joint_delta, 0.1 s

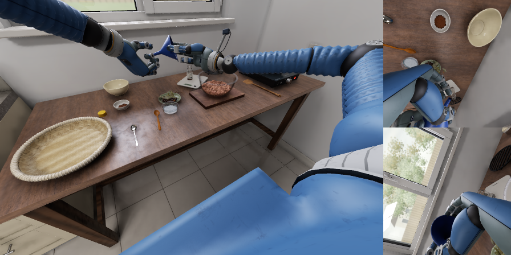R joints 113 69 58 103 -46 13 67, 839 -363 274, 51 85 13, 85 -48 -20, 102, tips 26 9 198, 42 138 200, 11 136 199, -19 69 91. L joints 130 -8 32 68 40 -23 117, 877 -251 251, 58 -81 6, 10 14 99, 39, tips 27 -42 198, 42 -108 199, 12 -108 199, -18 -64 105. Torso joints 93. Camera 94 -47 444, 64 -37 -67, -49 -87 0

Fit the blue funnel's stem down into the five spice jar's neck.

R578509435487530450470485t501512500i499493500m500495500r500500500 L512552523566486524470501t500500500i500499500m500500500r500500501
